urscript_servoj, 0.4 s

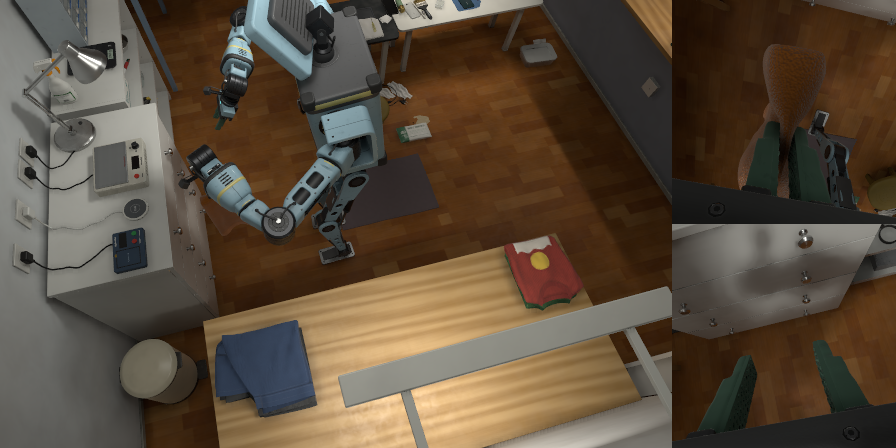R joints 72 47 -85 128 36 -84 82, 424 -175 964, 54 0 -84, 1 -100 0, 49. L joints 90 47 -75 107 88 -101 59, 435 234 1077, -1 1 -100, 1 -100 -1, 9. Torso joints 515. Base. Camera 214 1065 2414, -9 -43 -90, -97 22 -1
servoj([1.2636, 0.8149, -1.4803, 2.2301, 0.6274, -1.4745, 1.4231]) # right
rq_move(142) # right
servoj([1.5769, 0.8183, -1.3129, 1.8590, 1.5301, -1.7602, 1.0343]) # left
rq_move(233) # left
set_torso([0.515])
set_base([0.000, 0.000, 0.0000])

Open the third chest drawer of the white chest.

servoj([1.5772, 0.8180, -1.3129, 1.8586, 1.5304, -1.7607, 1.0262]) # left
rq_move(243) # left
set_base([0.000, 0.000, 0.0001])
